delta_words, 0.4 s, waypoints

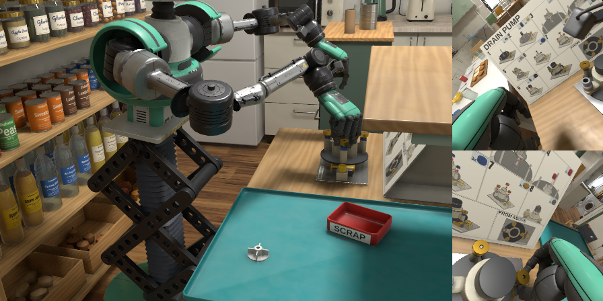R 281 465 1104, -1 100 -1, 69 0 -72, 10, tips 13 27 124, 16 59 124, 6 44 65, -10 41 58, -21 40 53. L 305 386 1370, 0 100 0, -96 1 28, 18, tips 15 -23 124, 15 -70 125, 6 -44 75, -10 -40 66, -21 -39 59. Base. Camera 558, -2 39 92, 100 5 0

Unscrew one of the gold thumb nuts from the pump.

R right 2 up 3 near 1 ccw 28 close 10t504516496i502490496m500501498r499501498l500501498 L right 0 close 1t501501499i500500500m500500500r500500500l500500500 B500500500
